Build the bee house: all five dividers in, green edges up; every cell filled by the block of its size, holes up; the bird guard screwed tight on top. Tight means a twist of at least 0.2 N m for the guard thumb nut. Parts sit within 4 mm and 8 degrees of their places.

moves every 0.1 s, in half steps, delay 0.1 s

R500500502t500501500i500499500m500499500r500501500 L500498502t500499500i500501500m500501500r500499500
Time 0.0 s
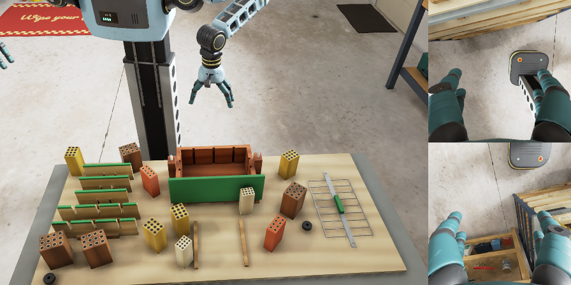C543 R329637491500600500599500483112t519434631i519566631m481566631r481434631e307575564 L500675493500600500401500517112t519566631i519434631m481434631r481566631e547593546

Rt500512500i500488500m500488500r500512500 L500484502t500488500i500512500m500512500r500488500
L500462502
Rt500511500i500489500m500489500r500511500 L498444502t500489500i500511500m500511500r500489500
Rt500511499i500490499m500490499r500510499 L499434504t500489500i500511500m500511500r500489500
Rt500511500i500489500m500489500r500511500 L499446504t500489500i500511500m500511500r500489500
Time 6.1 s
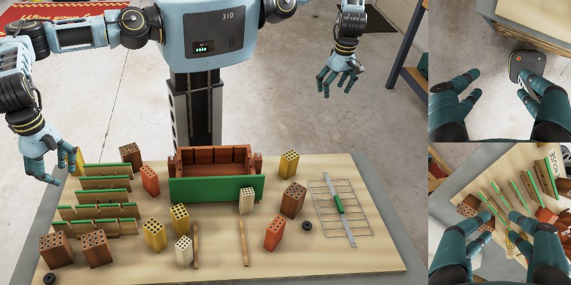C543 R410655389513599498548496588026t519479631i519522631m481522631r481478631e381609463 L600663489500600500406500465059t519538631i519462631m481462631r481538631e612589563

R525518470497440513500e523516454
R521506471497448513500e522504459
R518502476497456513500e521498465 Le500498498
R513498483498466513500e517498474
R508496488498476509500e511498482
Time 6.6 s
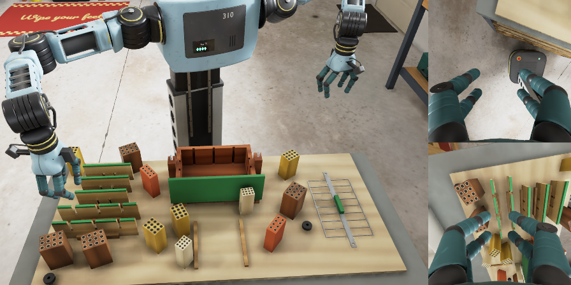C543 R415660383505600501509499600026t519479631i519522631m481522631r481478631e386612454 L601663489500600500406500465059t519538631i519462631m481462631r481538631e612589563

Re506498489
hold
hold
hold
R498528500498500502500
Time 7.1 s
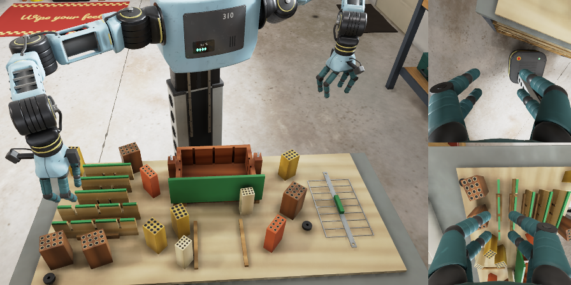C543 R416660381501600500496500600026t519479631i519522631m481522631r481478631e388612452 L601663490500600500406500465059t519538631i519462631m481462631r481538631e612588563

R498558498
R498596498
R498614500
R498610502
R499590504498500500500
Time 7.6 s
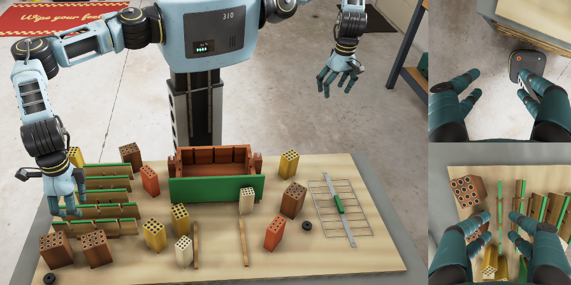C543 R416676380499600500496499600026t519479631i519522631m481522631r481478631e388614451 L601663489500600500406500465059t519538631i519462631m481462631r481538631e612588563

R498554502
hold
hold
hold
hold
hold
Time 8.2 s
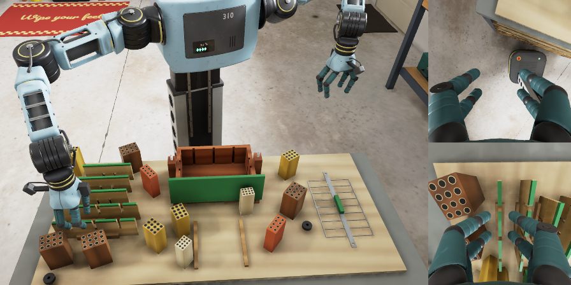C543 R415685380499600500496500600026t519479631i519522631m481522631r481478631e388616451 L601663489500600500406500465059t519538631i519462631m481462631r481538631e612588563

hold
R502498502
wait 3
R502514502t500506500i500494500m500494500r500506500
R504526501
R504530501t500506500i500494500m500494500r500506500
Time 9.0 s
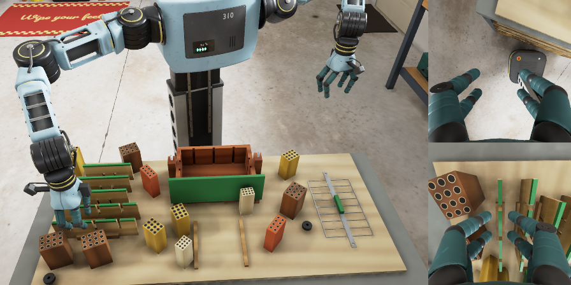C543 R416686380499600500496500600024t519480631i519521631m481521631r481479631e388617451 L601663490500600500406500465059t519538631i519462631m481462631r481538631e612588563

R502522502t500506500i500494500m500494500r500506500
Rt500506500i500494500m500494500r500506500
Rt500506500i500494500m500494500r500506500
Rt500506500i500494500m500494500r500506500
Rt500506500i500494500m500494500r500506500
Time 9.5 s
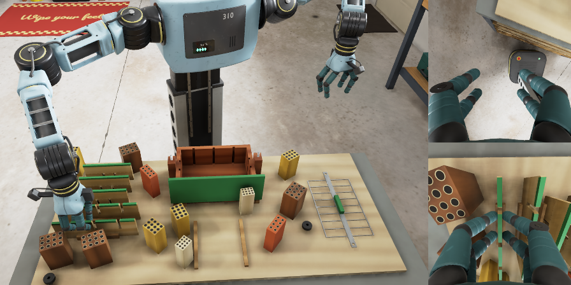C543 R416690380499600500496500600004t519491632i519511632m481511632r481489631e389618450 L601663490500600500406500465059t519538631i519462631m481462631r481538631e612588563

Rt500500499i500499499m500499499r500506499
Rt500512494i500482491m500482491r500516492
R500498502t500522486i500467478m500467478r500530479
R500494502t500529480i500459466m500458466r500539467
R500476502t500528481i500460467m500459467r500538468
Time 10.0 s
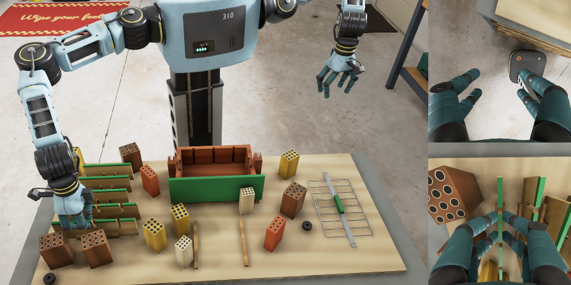C543 R416690380499600500496500600000t519493630i519509631m481509631r481493631e389618450 L601663489500600500406500465059t519538631i519462631m481462631r481538631e612588563

R498456502t500527482r500537469
R500424502i500460468
R503398504
R507374507
R517360511
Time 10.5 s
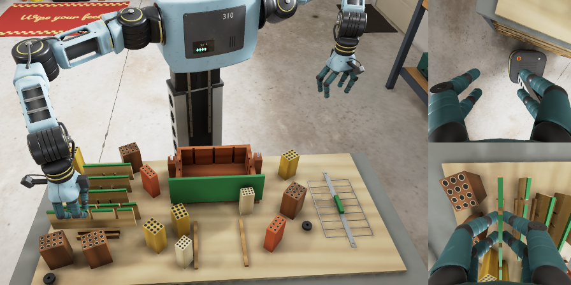C543 R416679380499600499496501600000t519494630i519509631m481509631r481494631e388615451 L600663489500600500406500465059t519538631i519462631m481462631r481538631e612588563

R537358523
R560368535502500500500
R586392550e511480485 Le500500502
R608420562e514482481
R623450571
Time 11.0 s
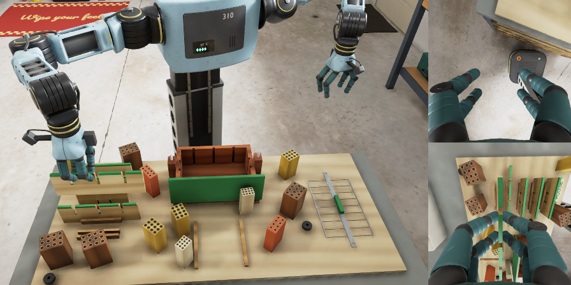C543 R428649386499600499496501600000t519494630i519509631m481509631r481494631e388611451 L600663490500600500406500465059t519538631i519462631m481462631r481538631e612589563

R630474576
R634490579
R636496578
R636500578
R634502579e562496444
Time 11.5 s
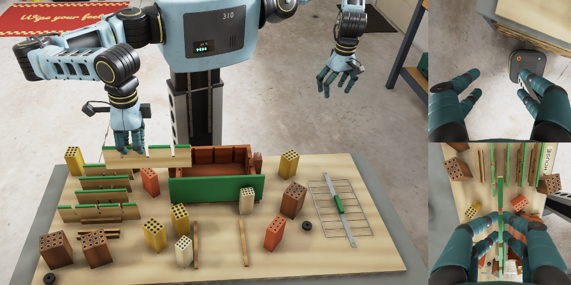C543 R453645400499600499496501600000t519494630i519509631m481509631r481494631e394610444 L601663490500600500406500465059t519538631i519462631m481462631r481538631e612588563

R634506579e570492443
R634514579
R630534576
R618556570t500526483
R588584553
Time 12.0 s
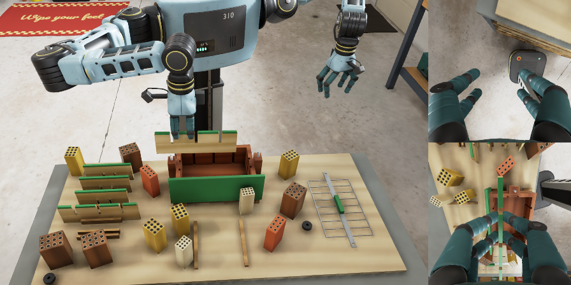C543 R482647416498600499496501600000t519494630i519509631m481509631r481494631e410609431 L601663490500600500406500465059t519538631i519462631m481462631r481538631e612588563

R554602536
R524598520
R506580511
R499550504
hold
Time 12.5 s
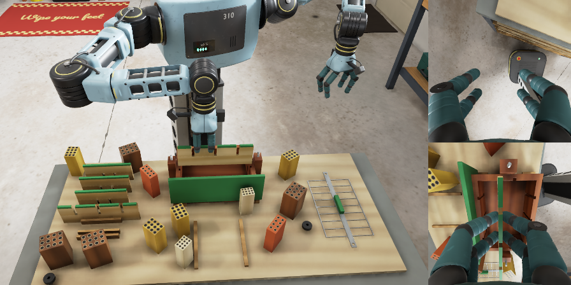C543 R494666423499600500496500600000t519494630i519509631m481509631r481494631e419616427 L601663490500600500406500465059t519538631i519462631m481462631r481538631e612588563

hold
hold
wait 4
R496500501
hold
hold
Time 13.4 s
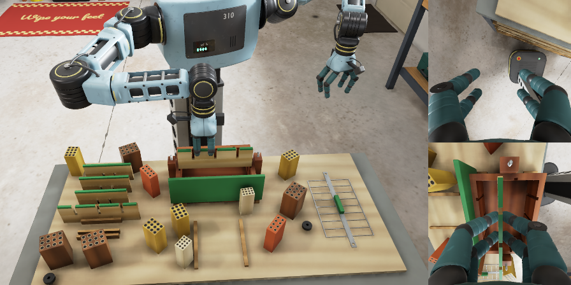C543 R494669423499600500496500600000t519494630i519509631m481509631r481494631e418618427 L601663490500600500406500465059t519538631i519462631m481462631r481538631e612588563

hold
R500502500502500500500
R500504498504500499500
R500506498
R498506500
R498506502
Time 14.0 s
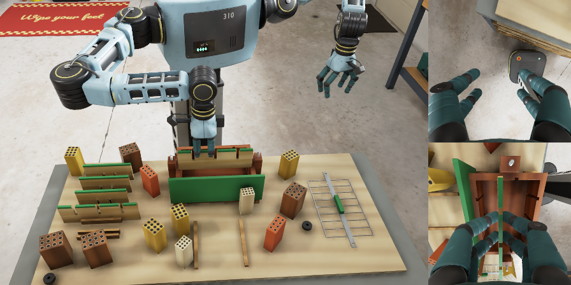C543 R494670423500600502496498600000t519494630i519509631m481509631r481494631e418618427 L601663490500600500406500465059t519538631i519462631m481462631r481538631e612588563

R498506502t500525484i500460467m500459466
R498506502
R498506500
hold
R498502500
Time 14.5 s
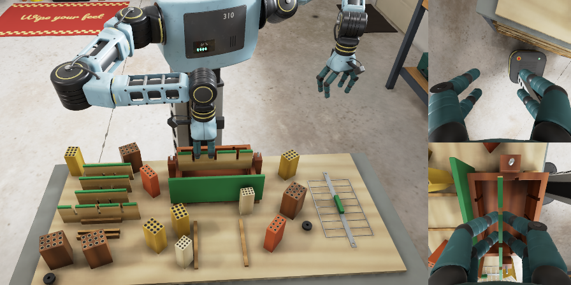C543 R494671423500600502496498600000t519494630i519509631m481509631r481494631e418619428 L601663490500600500406500465059t519538631i519462631m481462631r481538631e612588563

hold
hold
R498512500500500500500
R498526500
R498544500
R498556502
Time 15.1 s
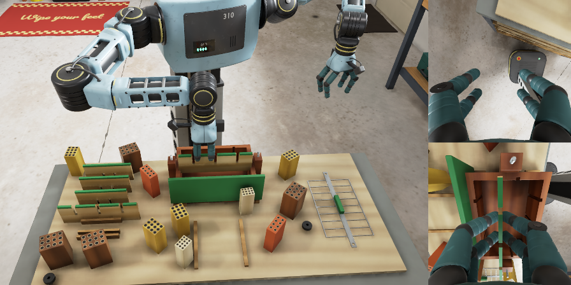C543 R494674423499600502496498600000t519494630i519509631m481509631r481494631e418620428 L601663490500600500406500465059t519538631i519462631m481462631r481538631e612588563

R498562500
R498560500
R498550500
R498536500
hold
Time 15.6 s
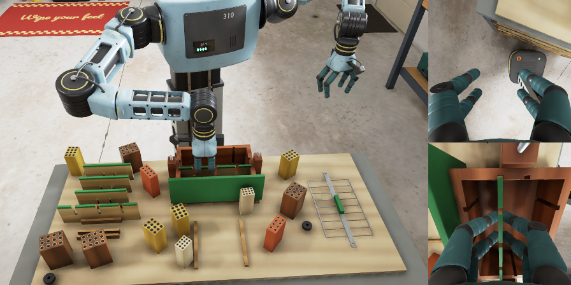C543 R495687423499600502496498600000t519494630i519509631m481509631r481494631e419625428 L601663490500600500406500465059t519538631i519462631m481462631r481538631e612588563

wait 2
Rt500519489i500467477m500467476r500530478
Rt500507497i500487494m500487494r500511494
R498498500t500499500i500501500m500501500r500499500
R498490500t500497500i500503500m500503500r500497500
R496466501t500495500i500505500m500505500r500496500e497480496
R489440498t500487500i500512499m500512499r500486500
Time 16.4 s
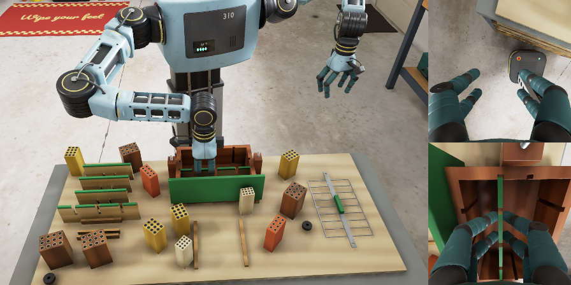C543 R495688423499600502496498600004t519491631i519511631m481511632r481491631e419625428 L601663490500600500406500465059t519538631i519462631m481462631r481538631e612588563

R460418486i500512499r500488500
R425416470t500492500i500507500m500507500r500491500
R387432456t500498500i500502500m500502500r500497500
R363456446i500499500
R351476441500500500500i500499500m500499500
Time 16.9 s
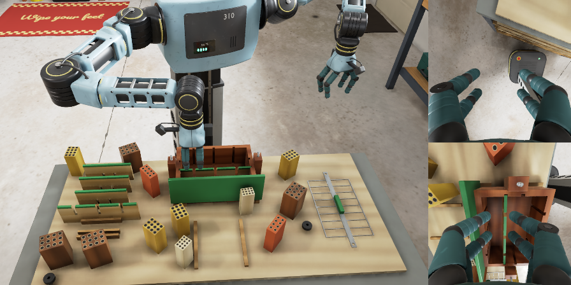C543 R484673419500600501496499600027t519479631i519522631m481522631r481479631e409618432 L601663490500600500406500465059t519538631i519462631m481462631r481538631e611588563

R346490437
R346498435498500502500
R346500437
R346506437496500501500
R349516439
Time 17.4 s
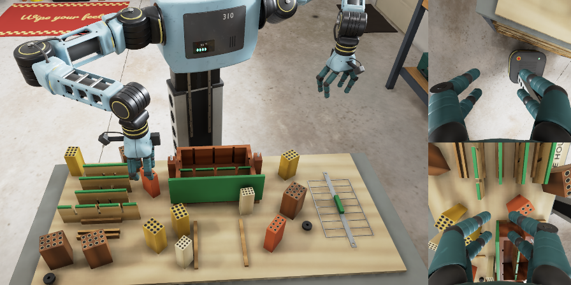C543 R455670406500600501496499600026t519479631i519521631m481521631r481479631e390614449 L601663490500600500406500465059t519538631i519462631m481462631r481538631e612589563

R360538445
R380560453
R420574469
R458572486
R485550497
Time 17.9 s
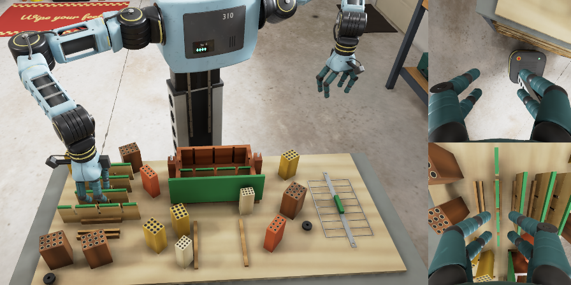C543 R425679394501600501496499600026t519479631i519521631m481521631r481479631e384614458 L600663490500600500406500465059t519538631i519462631m481462631r481538631e612589563

hold
hold
hold
R500500502
hold
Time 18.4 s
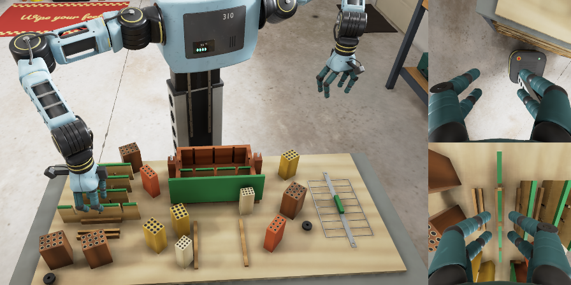C543 R423685393500600500496500600026t519479631i519521631m481521631r481479631e384614457 L601663490500600500406500465059t519538631i519462631m481462631r481538631e612589563

hold
hold
R502500502
hold
hold
R500498502
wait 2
